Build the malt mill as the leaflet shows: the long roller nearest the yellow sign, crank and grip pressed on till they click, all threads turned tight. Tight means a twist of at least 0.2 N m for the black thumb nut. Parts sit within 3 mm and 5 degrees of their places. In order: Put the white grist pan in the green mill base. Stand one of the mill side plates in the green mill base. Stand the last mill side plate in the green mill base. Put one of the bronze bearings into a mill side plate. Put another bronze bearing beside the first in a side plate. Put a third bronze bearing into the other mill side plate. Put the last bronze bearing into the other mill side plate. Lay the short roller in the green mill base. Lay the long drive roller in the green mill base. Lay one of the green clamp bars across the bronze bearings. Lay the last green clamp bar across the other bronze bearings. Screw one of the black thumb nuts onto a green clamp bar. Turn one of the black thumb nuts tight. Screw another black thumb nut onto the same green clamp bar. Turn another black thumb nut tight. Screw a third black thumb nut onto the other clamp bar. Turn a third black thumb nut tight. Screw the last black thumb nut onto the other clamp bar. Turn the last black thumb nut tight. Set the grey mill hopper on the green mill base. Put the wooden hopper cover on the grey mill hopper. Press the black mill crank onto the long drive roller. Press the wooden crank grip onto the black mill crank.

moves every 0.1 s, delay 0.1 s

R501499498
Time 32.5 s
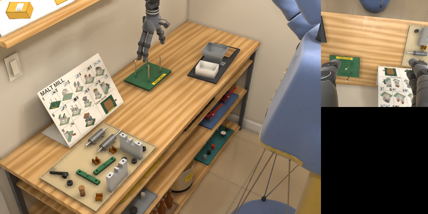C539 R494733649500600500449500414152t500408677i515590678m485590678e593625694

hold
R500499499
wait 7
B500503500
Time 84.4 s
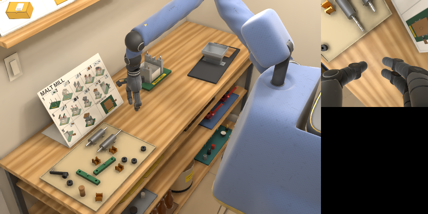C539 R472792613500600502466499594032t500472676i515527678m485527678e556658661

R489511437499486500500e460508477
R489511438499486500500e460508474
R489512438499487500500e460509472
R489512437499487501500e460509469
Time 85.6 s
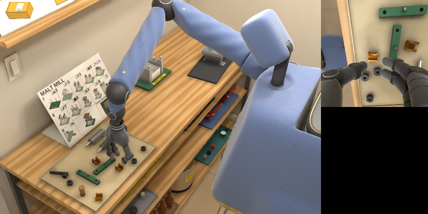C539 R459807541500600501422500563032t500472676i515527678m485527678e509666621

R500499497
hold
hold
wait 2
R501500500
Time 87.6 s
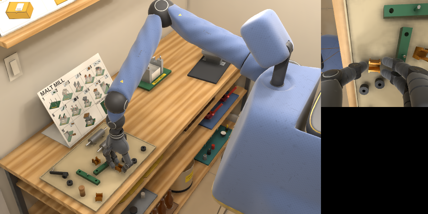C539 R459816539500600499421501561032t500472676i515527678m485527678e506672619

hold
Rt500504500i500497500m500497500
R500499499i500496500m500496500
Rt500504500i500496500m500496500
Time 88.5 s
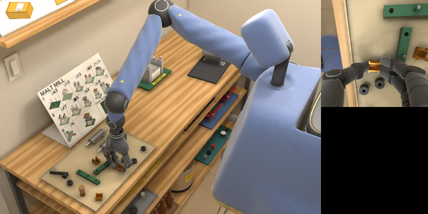C539 R459816539500600499421500561024t500476677i515523678m485523678e506672619

R500498499t500517493i500487495m500487495
R500492499
R501485501t500516494i500486496m500487496
R503477512500503500500i500487496
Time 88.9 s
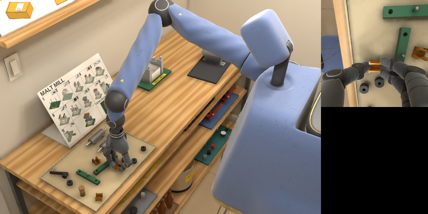C539 R459814539500600499421500561020t500479676i515521677m485522677e506671619

R504471525500507500500
R506470542499511499500
R508475555498514499500
R509480562498515499500
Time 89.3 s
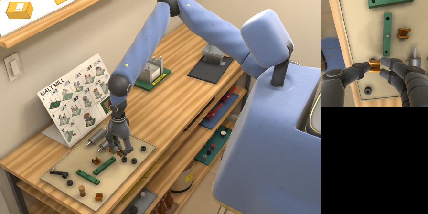C539 R461803553500600498429501571020t500479676i515521678m485522678e515664629

R509482563498516498500
R508483562499516498500
R508484562499516498500e542496533
R509485563499516498500e542496530
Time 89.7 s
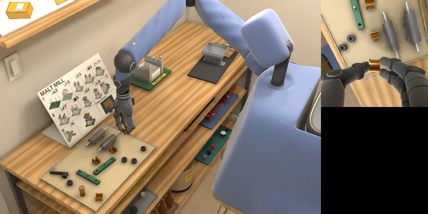C539 R464796581501600495448505585020t500479676i515521678m485522678e535662648

R509486564499517498500e541499528
R509487564499517498500e540501526
R509487564499516498500
R508487563499516498500
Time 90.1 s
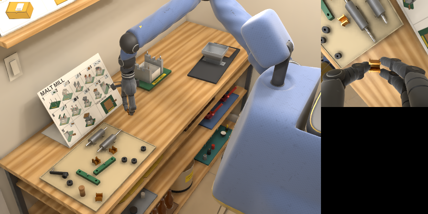C539 R468790610502600492472509595020t500479676i515521678m485522678e553661661

R508487563499516497500
R509488563499516497500
R509488564500516497500e522501510
R509488564500516497500e518499507
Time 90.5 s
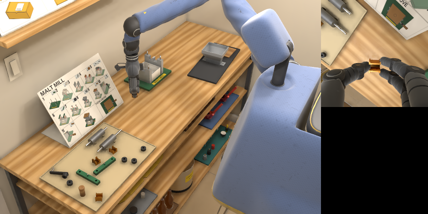C539 R471786638504599488496512599020t500479676i515521678m485522678e568662669

R509488563500516497500
R509490564500516497500
R508490564500516497500
R508491564500516497500
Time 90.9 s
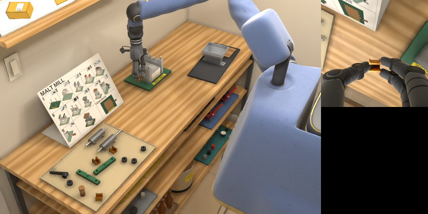C539 R475781667505599485521514597020t500479676i515521678m485522678e576662672

R509492564500517496500
R509495564500516496500e485507497
R508499561500515496500e479510495
R506507550501513497500e477515496
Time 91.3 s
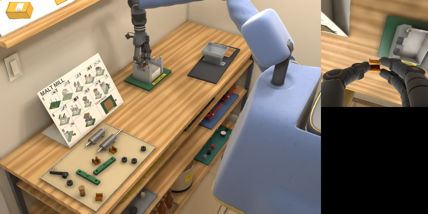C539 R479779696506598482545514588020t500479676i515521678m485522678e575665673

R505516536501509498500
R503517519501505498500
R501513505
R500507498502500500500
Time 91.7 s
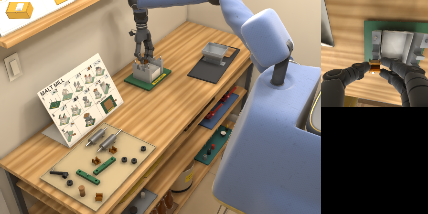C539 R480786710507598480556513582020t500479676i515521678m485522678e568671672

hold
hold
R500499498
hold
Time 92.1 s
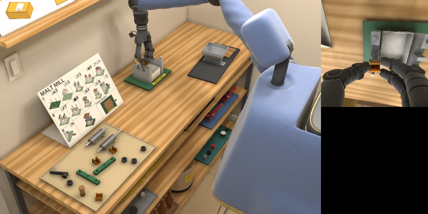C539 R480787710507598482556512582020t500479676i515521678m485522678e569672672

Rt500515494m500486495
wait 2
R500497497
R500497497
hold
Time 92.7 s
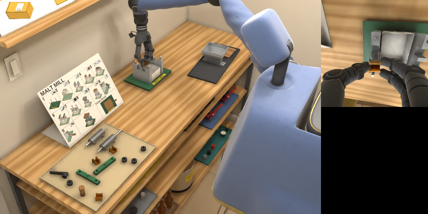C539 R480788709507598482555512582020t500479676i515521678m485522678e569672672

hold
R501499498
R501501498500501500500
R501503498
R501504498501502500500
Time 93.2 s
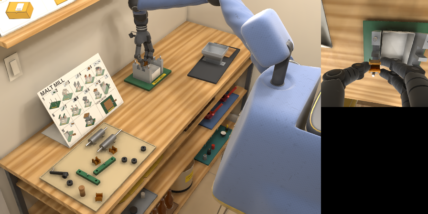C539 R480788709507598482556512582020t500479676i515521678m485522678e569672673

R501503498
R501502499
R500501498
R500501498
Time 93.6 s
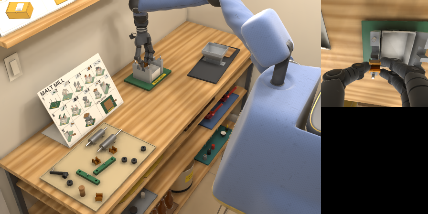C539 R480790709506598482557511581020t500479676i515521678m485522678e569673673

R499499498
R499499498501500501500
R500500496505499501500
R501500495509499502500
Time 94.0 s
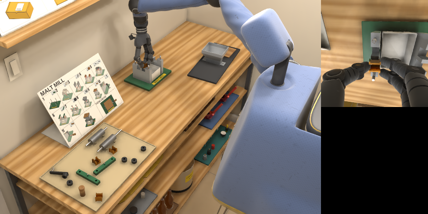C539 R480791709506598483557511581020t500479676i515521678m485522678e570674673

R501501495511499503500
R502502495511500502500
R501502496509500502500
R501503497507500502500
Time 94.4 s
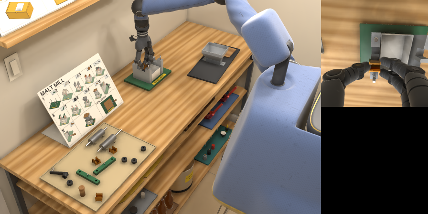C539 R480793708503600497556500583020t500479676i515521678m485522678e576671675

R501504497
R501504498
R501504499t500514495i500486495
R501504498
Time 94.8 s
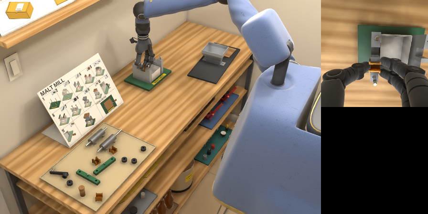C539 R480795708502600503556496583020t500479676i515521678m485522678e579671676

R500502498
hold
hold
Rt500511496i500490496m500490496
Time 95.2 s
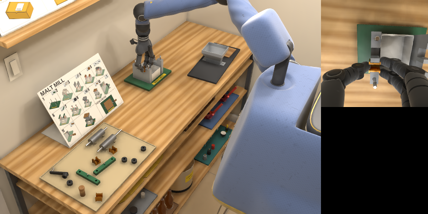C539 R480797708502600503556496583021t500479676i515522678m485522678e579672676

Rt500504499i500496499m500496499
Rt500499500i500501500m500501500
Rt500498500i500502500m500502500
Rt500497500i500503500m500503500
Rt500497500i500503500m500503500
hold
Rt500497500m500501500
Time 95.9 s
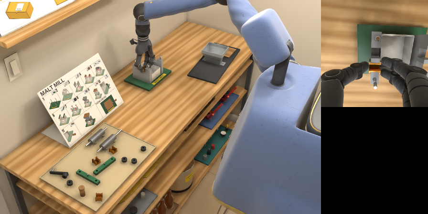C539 R480797708502600503556496583027t500475676i515525678m485525678e579672676

Ri500501500
Rt500498500
R501497499
R501492499
R500485498m500501500
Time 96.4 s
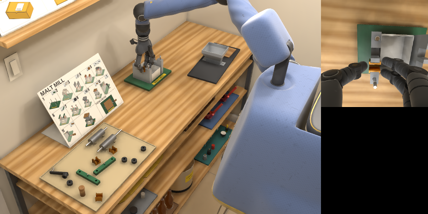C539 R480796708502600503556496583032t500472676i515527678m485526678e579672676

R499473494500499500500
R497463486500497500500
R491465468500492500500
R486475451500488499500
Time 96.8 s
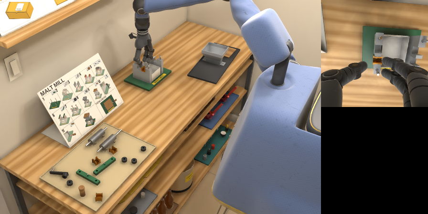C539 R479784704501600503553497585032t500472676i515527678m485527678e581667675

R482487441500486499500e482487490
R480496438499485499500
R480501437499485499500
R481504437499485499500
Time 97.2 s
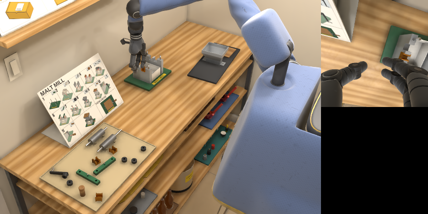C539 R471780678501600504533496594032t500472676i515527678m485527678e576660672

R481506438498485500500
R481506437498485500500e473500488
R481507437499485500500e470500486
R481508437499485500500e467501484
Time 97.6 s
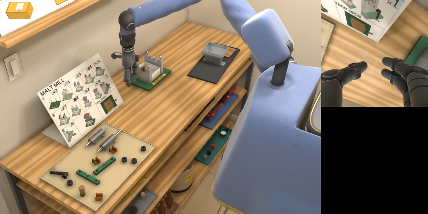C539 R463783652501600503511497599032t500472676i515527678m485527678e565659667

R481509437499485500500
R481509438499485500500
R481510438498485500500
R481509438498485500500
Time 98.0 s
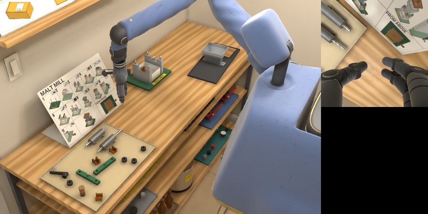C539 R455788625501600503488498599032t500472676i515527678m485527678e551659658

R482510438499485500500e463505475
R481511438499485501500e463504472
R481511437499485501500e463507471
R481511438499485500500
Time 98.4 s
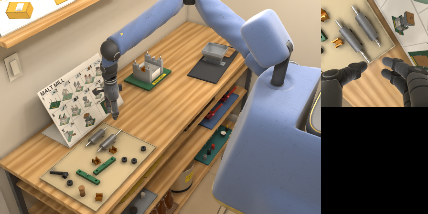C539 R447793598501600501466499594032t500472676i515527678m485527678e535660647

R482512439499485500500
R482513439499485501500
R481513439499485501500
R482514441499486500500
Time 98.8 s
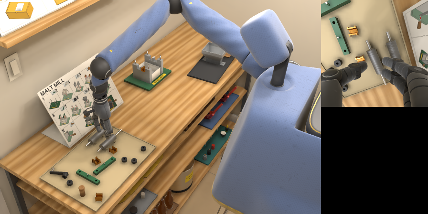C539 R438799571500600501445500584032t500472676i515527678m485527678e518663632

R485514449500488500500
R488513459500490501500
R493511472499493501500
R496508484499496501500
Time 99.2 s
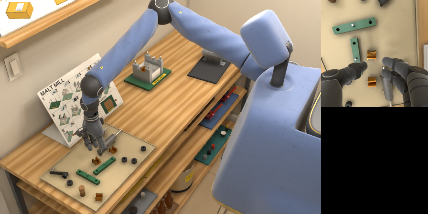C539 R432805551501600501432500573032t500472676i515527678m485527678e506668616

hold
R500500498
hold
hold
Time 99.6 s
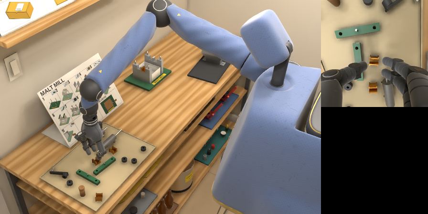C539 R432807549500600500430500572032t500472676i515527678m485527678e504669614

hold
hold
R500500499
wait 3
R501503499t500501500i500499500m500499500
